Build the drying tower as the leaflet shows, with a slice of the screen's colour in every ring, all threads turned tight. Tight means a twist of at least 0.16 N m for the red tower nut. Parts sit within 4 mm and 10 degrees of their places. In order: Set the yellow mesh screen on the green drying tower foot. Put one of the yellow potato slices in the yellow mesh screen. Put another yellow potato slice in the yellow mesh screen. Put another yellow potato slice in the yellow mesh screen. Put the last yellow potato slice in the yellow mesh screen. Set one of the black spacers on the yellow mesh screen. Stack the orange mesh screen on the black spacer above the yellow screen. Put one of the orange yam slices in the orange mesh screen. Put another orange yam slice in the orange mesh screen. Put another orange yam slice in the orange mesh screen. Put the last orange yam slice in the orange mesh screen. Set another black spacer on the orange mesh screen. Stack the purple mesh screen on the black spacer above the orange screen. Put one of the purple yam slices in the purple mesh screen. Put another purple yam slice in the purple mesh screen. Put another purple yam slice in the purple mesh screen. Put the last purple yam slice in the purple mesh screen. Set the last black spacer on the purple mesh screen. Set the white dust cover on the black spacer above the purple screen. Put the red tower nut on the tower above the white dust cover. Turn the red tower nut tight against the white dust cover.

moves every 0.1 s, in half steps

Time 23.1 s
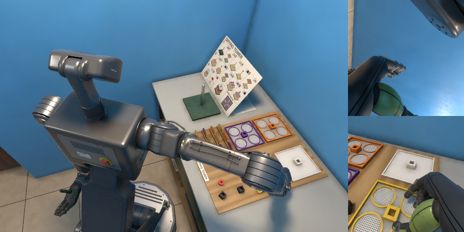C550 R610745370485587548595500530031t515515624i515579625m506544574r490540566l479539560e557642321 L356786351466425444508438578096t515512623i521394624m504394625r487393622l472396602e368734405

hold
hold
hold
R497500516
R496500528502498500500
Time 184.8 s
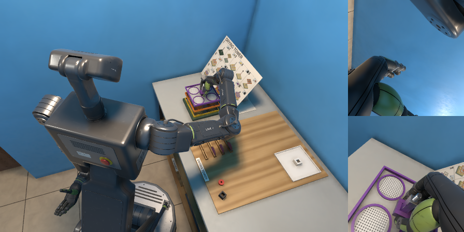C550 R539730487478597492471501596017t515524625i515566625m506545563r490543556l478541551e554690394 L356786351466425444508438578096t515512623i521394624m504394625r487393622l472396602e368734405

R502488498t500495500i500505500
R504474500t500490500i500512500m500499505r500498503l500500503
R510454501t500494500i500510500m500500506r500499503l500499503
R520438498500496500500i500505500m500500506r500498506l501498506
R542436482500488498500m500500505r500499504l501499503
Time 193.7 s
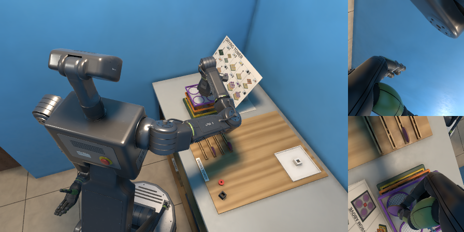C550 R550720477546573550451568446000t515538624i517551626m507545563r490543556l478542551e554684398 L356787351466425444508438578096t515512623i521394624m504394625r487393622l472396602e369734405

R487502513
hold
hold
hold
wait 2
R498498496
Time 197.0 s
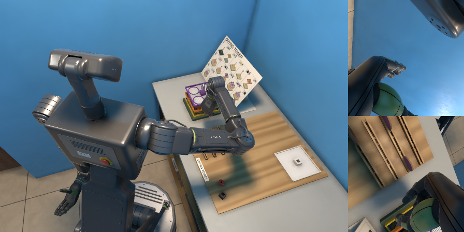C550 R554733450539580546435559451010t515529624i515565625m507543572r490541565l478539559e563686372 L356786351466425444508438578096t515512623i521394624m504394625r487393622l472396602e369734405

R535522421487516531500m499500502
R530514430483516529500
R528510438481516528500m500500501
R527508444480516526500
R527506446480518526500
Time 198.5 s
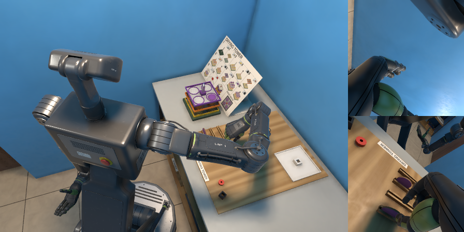C550 R570741411498600508405500470010t515529624i515565625m506543574r490540566l479539560e566677352 L356786351466425444508438578096t515512623i521394624m504394625r487393622l472396602e369734405

R498500500t500505500i500496500
R498514502
R496530502t500505500i500495500
R496534502t500505500i500495500
R498532500t500504500i501495500
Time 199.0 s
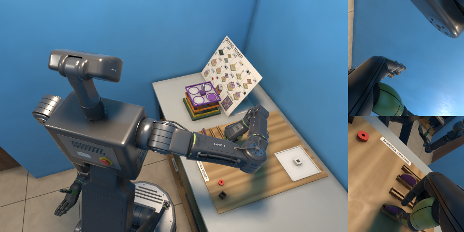C550 R570748411498600508405500470000t515536624i516559626m506543574r490540566l478539560e566679353 L356786351466425444508438578096t515512623i521394624m504394625r487393622l472396602e369734405

R498520500t500504500i501495500
R498510500t500505500i501495500
R498502500500500500500t500503500i500495500
Rt500502499i500498499
R498494502t501506498i501494498m500500499r500500499l500500499
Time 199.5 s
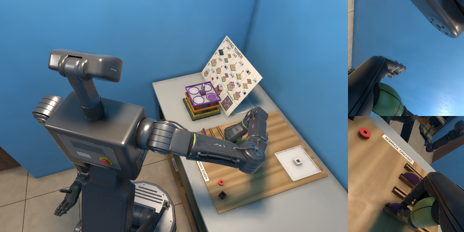C550 R570750411497600508405500470000t515538625i516554626m506543574r490540566l478539559e565681354 L356786351466425444508438578096t515512623i521394624m504394625r487393622l472396602e369734405

R498488502t501510496i502491496m500500497r500500497l501500497
R498476500t501511496i502489496
R498466500t501511496i502489496m500500497r500500497l501501497
R498456500m500500497r500500497
R498452500m500500497r500500497l500500498
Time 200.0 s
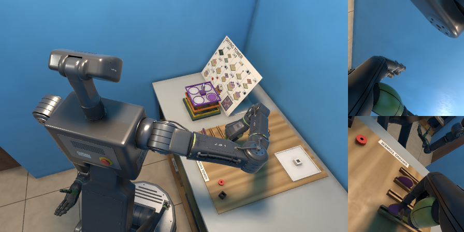C550 R570742411498600508405500470000t515540624i517553625m506543569r490540561l479540555e566678352 L356786351466425444508438578096t515512623i521394624m504394625r487393622l472396602e369734405

R498468500m500500497r500500497l500500498
hold
Rm500500497r500501497l500501498
hold
Rm500500497l500501498
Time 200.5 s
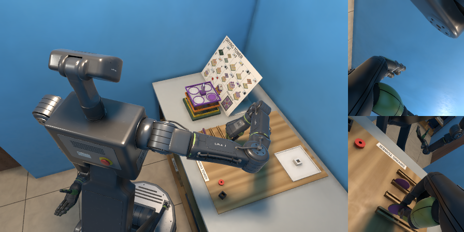C550 R570740411497600508405500469000t515540624i517553625m506544566r491541558l479541553e567676352 L356786351466425444508438578096t515512623i521394624m504394625r487393622l472396602e369734405

Rm500501498r499501499
R498496502
R498496504
Rt502510497m500501499r500501499l500501499
hold
hold
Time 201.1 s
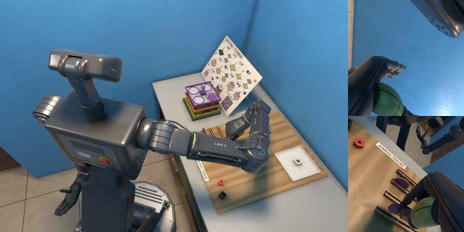C550 R570739411497600508405500469000t515540624i517553625m506545563r490542556l478542551e567676352 L356786351466425444508438578096t515512623i521394624m504394625r487393622l472396602e369734405

R497480516500500498500
R495462536503502494500
R490452563509502485500
R482452585514500475500
R471454596519496472500
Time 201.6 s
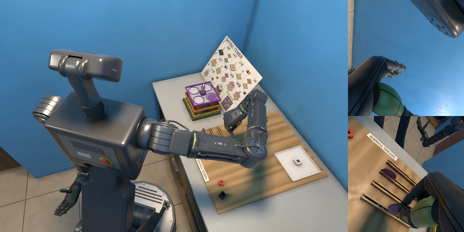C550 R568731424508599514405512470000t515540624i517553625m506545563r490542556l478542551e567678358 L356786351466425444508438578096t515512623i521394624m504394625r487393622l472396602e369734405

R463460595519492470500
R456466590519488470500
R450472586517486469500
R447478578513484469500
R444482569511480469500
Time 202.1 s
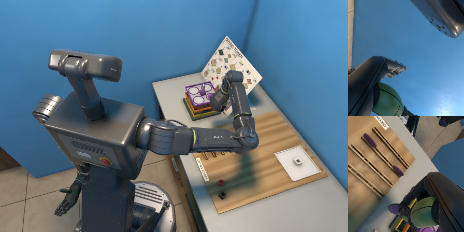C550 R558722449532589531417543465000t515540624i517553625m506545563r490542556l478542551e564682374 L356786351466425444508438578096t515512623i521394624m504394625r487393622l472396602e369734405

R442486561509478469500
R441490555507478468500
R437492551507476470500
R434494546504474474500e477496558
R430500544502476480500e475492560
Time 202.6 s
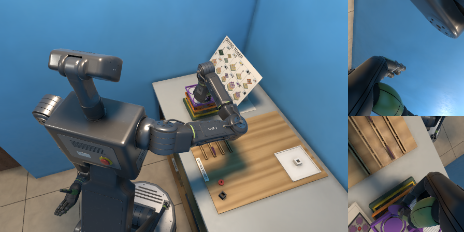C550 R542719465547576545441565452000t515540624i517553625m506545563r490542556l478542551e558684391 L356787351466425444508438578096t515512623i521394624m504394625r487393622l472396602e369734405

R430502542501480488500
R445506531500486496500e476496544
R464506517e490486525
R484504505500498500500
R494500499
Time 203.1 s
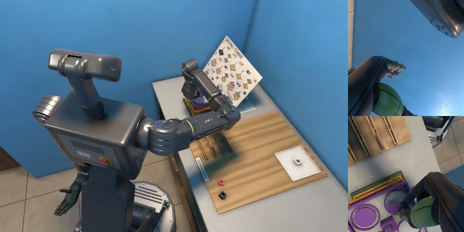C550 R530721472546573550451568446000t515540624i517553625m506545563r490542556l478542551e553682401 L356787351466425444508438578096t515512623i521394624m504394625r487393622l472396602e368734405

hold
hold
hold
Rt503510497r500501500
R500498496
hold
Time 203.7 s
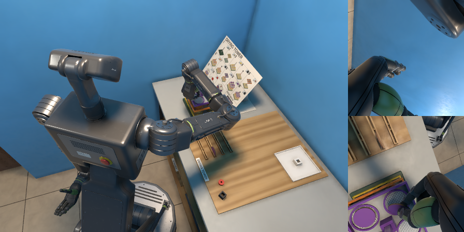C550 R530721472546573550451568446000t516540624i517553626m506545563r490543556l478542551e553682401 L356787351466425444508438578096t515512623i521394624m504394625r487393622l472396602e368734405

hold
hold
R504510500
R508522503
R506524503
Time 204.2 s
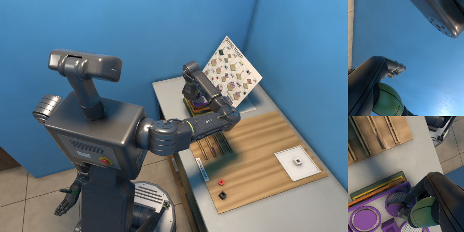C550 R531724473546573550450568446000t516540624i517553626m506545563r490543556l478542551e553683401 L356787351466425444508438578096t515512623i521394624m504394625r487393622l472396602e368734405

R504516502
R500508500
hold
hold
hold
Rt502508498i501492497
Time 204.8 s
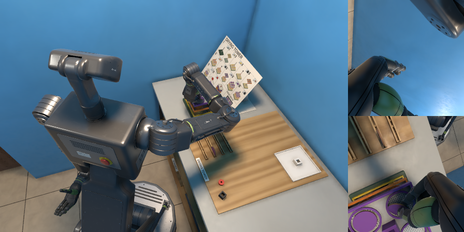C550 R531726473546573550451568446000t516540624i517553626m506545563r490543556l478542551e553684400 L356787351466425444508438578096t515512623i521394624m504394625r487393622l472396602e368734405

R500496500t501503499i500497499
Rt500499500i500501500
Rt500497500i500503500
Rt500495500i500505500
R498496496t500489499i498511499m500498503r500498503l500498503
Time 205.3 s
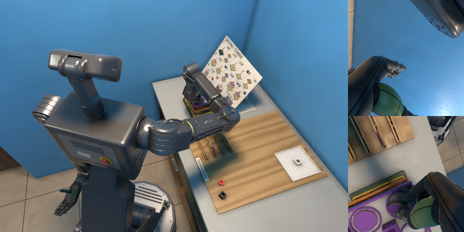C550 R531726473546573550451568446000t516537625i517557626m506545563r490543556l478542551e553684401 L356787351466425444508438578096t515512623i521394624m504394625r487393622l472396602e368734405

R489490487t499491500i498509500m500499504r500497504l500499503
R482486474t499495500i498505500m500499507r500498506l501498505
R482486454500500502500m500500504l501499503
R487490439499502506500l501498503
R502502438495510516500m500500502r500500502l501499503
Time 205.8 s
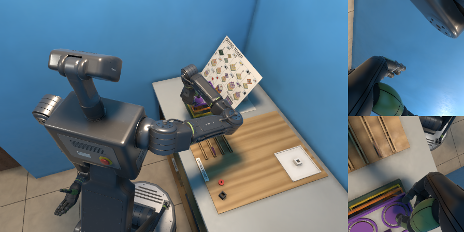C550 R528724466545574550450568446011t515529624i515565626m506544569r490540562l479540556e556684395 L356787351466425444508438578096t515512623i521394624m504394625r487393622l472396602e368734405

R513512447490518523500r500500502
R518516453489522529500m500500502r500500502l500500502
R518516457489522531500m500500502r500500502
R520516458487522529500m500500502l500500501
R518514457487520529500m500500502
